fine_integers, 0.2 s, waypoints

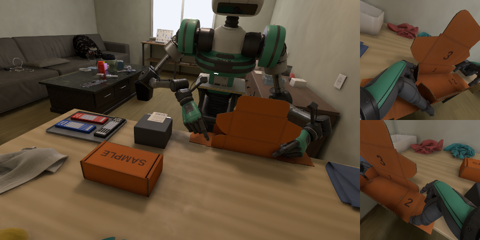R 448 -14 36, -13 57 -81, 98 21 -1, 50, tips 15 3 125, 15 92 126, 6 44 74, -10 40 66, -21 39 60. L 440 245 28, -1 -88 -48, -100 3 -2, 82, tips 16 21 120, 15 -108 123, 6 -44 74, -10 -40 66, -21 -39 60. Base. Camera 1093 18 412, -86 -19 -46, -26 96 8
44756,-1375,3605,-16381,-20185,-5264,4999,1488,279,12457,1481,9185,12601,607,4370,7446,-1014,4003,6602,-2113,3914,5953,44014,24472,2806,15371,-15962,9362,8172,1632,2064,11976,1484,-10828,12264,605,-4386,7417,-965,-4012,6602,-2059,-3869,5966,0,0,0

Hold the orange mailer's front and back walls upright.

45148,-1387,3573,-15998,-20431,-5137,6977,1488,-1221,12357,1481,10585,12401,597,4375,7408,-1031,4022,6624,-2145,3930,5983,43788,24419,2293,15167,-15930,9361,6653,1832,1464,12176,1533,-10540,12388,633,-4350,7481,-959,-4012,6608,-2120,-3874,6011,-5,4,1
